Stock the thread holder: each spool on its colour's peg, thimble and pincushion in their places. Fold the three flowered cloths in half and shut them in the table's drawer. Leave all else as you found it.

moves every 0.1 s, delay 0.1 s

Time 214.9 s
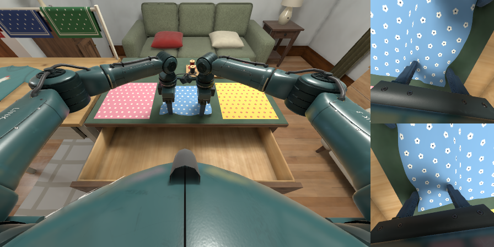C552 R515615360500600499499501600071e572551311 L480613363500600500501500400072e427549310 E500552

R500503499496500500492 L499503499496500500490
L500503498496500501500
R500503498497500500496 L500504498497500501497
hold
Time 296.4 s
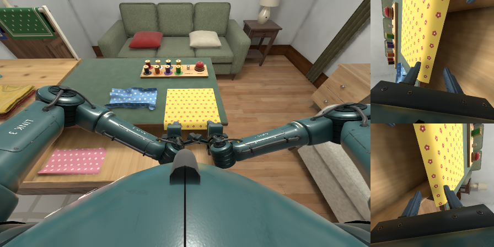C552 R522618334498558581498419558055e595562299 L488618334498557582502582443055e422558307 E500552

R500500513 L500500513
R500500514 L500500514
R500499513 L500500513
R500498510 L500498510
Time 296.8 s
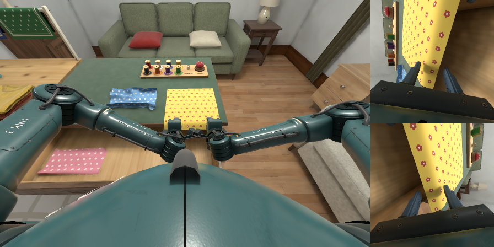C552 R522618340498558581498419558055e595561299 L488617339498558582502582442055e421557307 E500552

R500496507500500500496 L499496507500500500496
R500495502 L500495502
R500494498500500500490 L501494498500500500487
R500494495 L500494495
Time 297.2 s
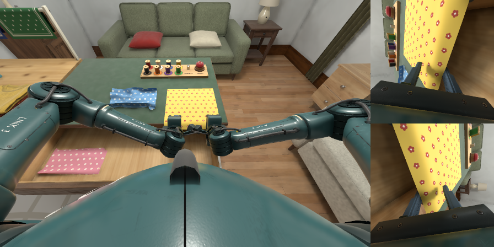C552 R522616342498558581498419558047e595560299 L487616342498558582502582442047e420555307 E500552

R500494494500500500474 L500495494500500500474e501494502
R500495494 L500495494e501497501
R500496493 L501496493e500498501
R500497495 L500497495e500498501
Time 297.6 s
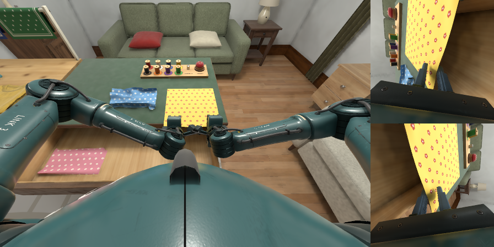C552 R522614339498558581498419558019e595559299 L488613339498558582502582442019e421554307 E500552

R500499497 L500498497
R500500498 L500499498
R500500499
hold
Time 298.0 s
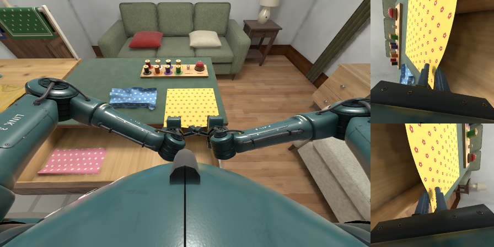C552 R522613338498558581498419558016e596559299 L488612338498558582502582442016e421553308 E500552

R500500500500500500484 L500501500500500500484
hold
L500500500
hold
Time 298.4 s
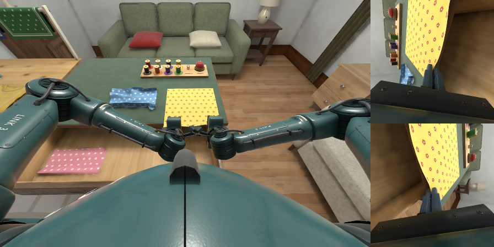C552 R522613338498558581498419558002e596559299 L488613337498558582502582442002e421553308 E500552

hold
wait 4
R500497499499500500500 L500497499499500500500
R500493498497500500500e501492502 L500493498497500500500
R500486496493500500500e502486503 L499486496493500500500
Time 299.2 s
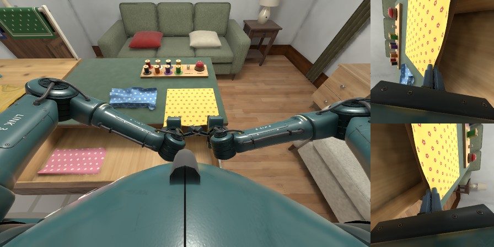C552 R522613337498559581498419559001e596559299 L488612337498558581502581442002e421553308 E500552

R499481494490500500500e503483503 L498480494491500500500
R498476491488500500500e503481503 L498476492489500500500
R497473490487500500500e502478504 L498473491487500500500
R496472490486500500500 L496472491486500500500
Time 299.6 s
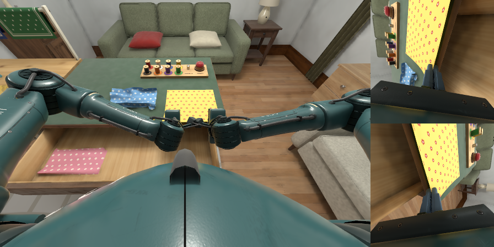C552 R521605335498569572498428569001e597552301 L487604335498568573502573432002e417547308 E500552

R495472490486500500500 L495472491485500500500
R494471489485500500500 L494471490485499500500
R493472489485500500500 L494472489486499500500
R492472489486500500500 L493472489486500500500
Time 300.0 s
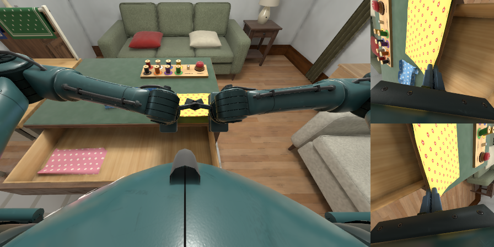C552 R520592330498583556498444583001e597542302 L485591330499582557502557418002e412538307 E500552

R493472488486500500500 L493472490485500500500
R493472489485500500500 L493472490485500500500
R493471489485500500500 L493471489485500500500
R493471489486500500500 L493470489486499500500
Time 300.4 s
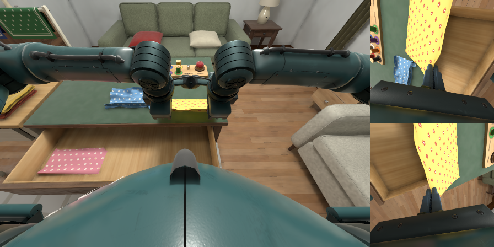C552 R517580326499593537497463593001e593535305 L482578325499593537502537407002e408531305 E500552

R493471489486500500500e490482504 L493471489486499500500
R493471489486500500500e490474502 L493471489486500500500
R492471489487500500500e489474502 L492471490486500500500e498485496
R492473490488500500500e490476501 L493474491488500500500e498481495
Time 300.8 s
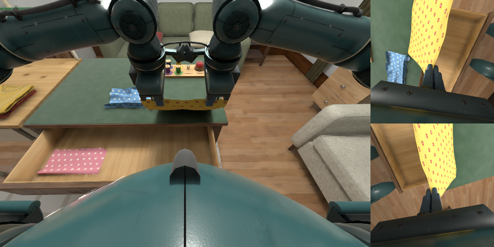C552 R514566321499599516497484599001e589526306 L479565320500599517503517401002e406526303 E500552

R494477491490500500500e491478499 L494478492490500500500e498480495
R496484494493500500500e494485499 L495484494493500501500e499483495
R497491496496500500500 L497490496495500500500e499488496
R499496499498500500500
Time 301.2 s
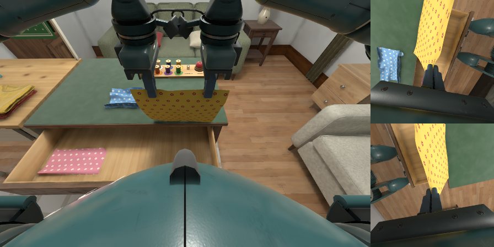C552 R511557317500600501497499600001e585518306 L477555317500600502503502400002e405518301 E500552

R500499500 L500499500
hold
hold
hold
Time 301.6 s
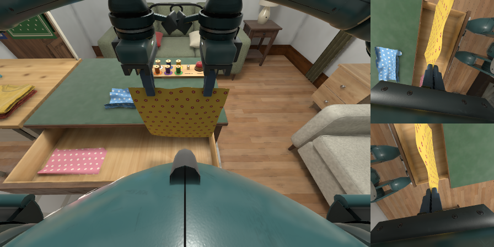C552 R511556317500600500497500600001e584517306 L476554316501600500503500400002e405516300 E500552

hold
L501501500
hold
hold
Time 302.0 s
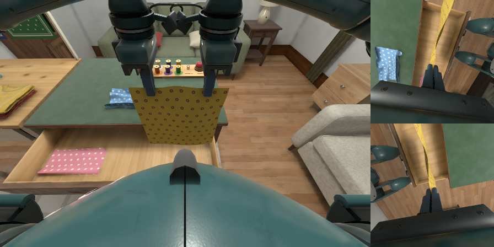C552 R511556317500600500497500600001e584517306 L476554316501600500503500400002e405516300 E500552

hold
hold
hold
R500503501 L500503501
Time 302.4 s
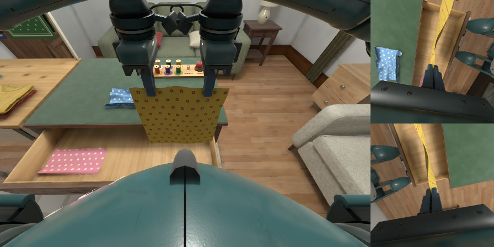C552 R511556317500600500497500600001e584517306 L477554316501600500503500400002e405517301 E500552

R500507502 L500507502
R500514504 L500514504
R500520506 L500520506
R499524508 L499524507
